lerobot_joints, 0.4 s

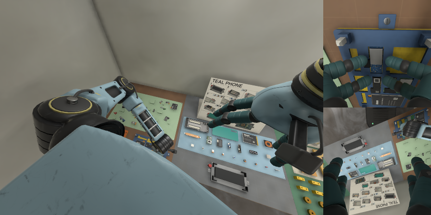R joints 120 31 -79 121 127 -98 5, 280 -55 488, 0 0 -100, 0 100 0, 112, tips 19 -66 131, 19 66 131, -19 66 131, -19 -66 131. L joints 54 35 -120 116 -142 75 -59, 215 148 1, -1 17 -99, -94 -33 -5, 24, tips 19 19 108, 19 -21 109, -19 -16 109, -19 16 109. Torso joints 883. Base. Camera 109 42 717, 43 33 -84, 60 -80 0
{"right_j1.pos": 120.5, "right_j2.pos": 31.4, "right_j3.pos": -78.8, "right_j4.pos": 121.1, "right_j5.pos": 126.7, "right_j6.pos": -98.2, "right_j7.pos": 5.1, "right_grip.pos": 100, "right_thumb_x.pos": 18.6, "right_thumb_y.pos": -65.8, "right_thumb_z.pos": 131.2, "right_index_x.pos": 18.6, "right_index_y.pos": 65.7, "right_index_z.pos": 131.2, "right_middle_x.pos": -18.6, "right_middle_y.pos": 65.7, "right_middle_z.pos": 131.2, "right_ring_x.pos": -18.6, "right_ring_y.pos": -65.7, "right_ring_z.pos": 131.2, "left_j1.pos": 53.9, "left_j2.pos": 35.4, "left_j3.pos": -120.0, "left_j4.pos": 116.1, "left_j5.pos": -141.9, "left_j6.pos": 74.8, "left_j7.pos": -59.0, "left_grip.pos": 22, "left_thumb_x.pos": 18.5, "left_thumb_y.pos": 19.0, "left_thumb_z.pos": 108.0, "left_index_x.pos": 18.6, "left_index_y.pos": -21.4, "left_index_z.pos": 109.3, "left_middle_x.pos": -18.6, "left_middle_y.pos": -16.2, "left_middle_z.pos": 108.6, "left_ring_x.pos": -18.6, "left_ring_y.pos": 16.1, "left_ring_z.pos": 108.9, "t1.pos": 882.8, "forward.pos": 0.0, "left.pos": 0.0, "turn_left.pos": 0.0}

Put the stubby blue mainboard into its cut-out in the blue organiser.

{"right_j1.pos": 120.5, "right_j2.pos": 31.3, "right_j3.pos": -78.8, "right_j4.pos": 121.1, "right_j5.pos": 126.7, "right_j6.pos": -98.2, "right_j7.pos": 5.1, "right_grip.pos": 100, "right_thumb_x.pos": 18.6, "right_thumb_y.pos": -65.8, "right_thumb_z.pos": 131.2, "right_index_x.pos": 18.6, "right_index_y.pos": 65.7, "right_index_z.pos": 131.2, "right_middle_x.pos": -18.6, "right_middle_y.pos": 65.7, "right_middle_z.pos": 131.2, "right_ring_x.pos": -18.6, "right_ring_y.pos": -65.7, "right_ring_z.pos": 131.2, "left_j1.pos": 55.4, "left_j2.pos": 37.1, "left_j3.pos": -118.5, "left_j4.pos": 118.0, "left_j5.pos": -139.7, "left_j6.pos": 75.8, "left_j7.pos": -58.4, "left_grip.pos": 34, "left_thumb_x.pos": 18.5, "left_thumb_y.pos": 35.2, "left_thumb_z.pos": 113.0, "left_index_x.pos": 18.6, "left_index_y.pos": -28.3, "left_index_z.pos": 112.3, "left_middle_x.pos": -18.6, "left_middle_y.pos": -27.6, "left_middle_z.pos": 111.9, "left_ring_x.pos": -18.6, "left_ring_y.pos": 27.8, "left_ring_z.pos": 112.0, "t1.pos": 882.8, "forward.pos": -0.2, "left.pos": 0.1, "turn_left.pos": 0.0}
